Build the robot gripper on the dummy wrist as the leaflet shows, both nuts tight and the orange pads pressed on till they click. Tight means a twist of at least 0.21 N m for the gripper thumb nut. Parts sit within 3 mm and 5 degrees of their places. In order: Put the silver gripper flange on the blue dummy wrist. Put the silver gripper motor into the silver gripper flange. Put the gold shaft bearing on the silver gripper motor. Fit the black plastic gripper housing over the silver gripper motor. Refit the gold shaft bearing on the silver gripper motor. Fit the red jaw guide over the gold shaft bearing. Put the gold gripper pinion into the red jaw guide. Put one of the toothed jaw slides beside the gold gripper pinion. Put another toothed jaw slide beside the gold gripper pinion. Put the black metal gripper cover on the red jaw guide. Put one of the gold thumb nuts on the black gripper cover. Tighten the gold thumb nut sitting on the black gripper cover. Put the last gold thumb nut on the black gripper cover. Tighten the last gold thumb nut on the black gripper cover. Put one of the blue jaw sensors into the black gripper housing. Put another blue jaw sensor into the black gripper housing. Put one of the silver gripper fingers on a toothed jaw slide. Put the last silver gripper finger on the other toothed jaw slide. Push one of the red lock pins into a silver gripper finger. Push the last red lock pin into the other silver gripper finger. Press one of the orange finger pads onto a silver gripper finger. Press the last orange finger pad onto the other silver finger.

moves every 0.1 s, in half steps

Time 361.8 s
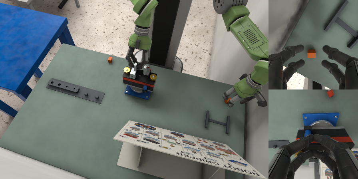C561 R500670376488591460595500470000t519496646i518507646m482505643r482494644e489628475 L607684341500600500404500473037t518527647i518473646m482473647r482527647e590616416

R496500495t500492500i500505500m500507503r500494502
R497502498r500495502
R497500498t500497501
hold
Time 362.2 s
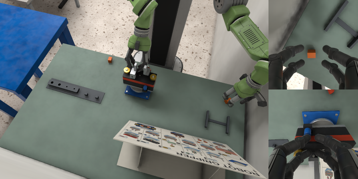C561 R499670375488591460595500470007t519488646i518511646m482512646r482489646e489628474 L607684341500600500404500473037t518527647i518473646m482473647r482527647e590615416

R498498499
hold
hold
R504500521 L483498515t500497500i500502500m500502500r500498500
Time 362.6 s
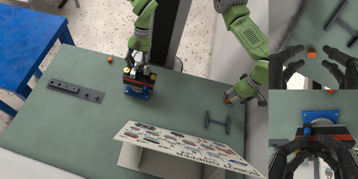C561 R499670374488591459595500470008t519488647i518512646m482512646r482489646e489628473 L607684341500600500404500473037t518527647i518473646m482473647r482527647e590615416

R507500543501504498500t500498499i500503500m500503500r500496500 L464498533498502499500t500495500i500505500m500505500r500495500
R490508565507526498500t500492499i500509500m500508500r500491500 L444498555495502496500
R470514581512552494500t500487500i500514500m500514500r500486500 L426496569494502498500t500497499i500503499m500503499r500497499
R455520577516568489500t500488500i500513500m500513500r500487500 L409498571493502499500t500493498i500508498m500509498r500491498
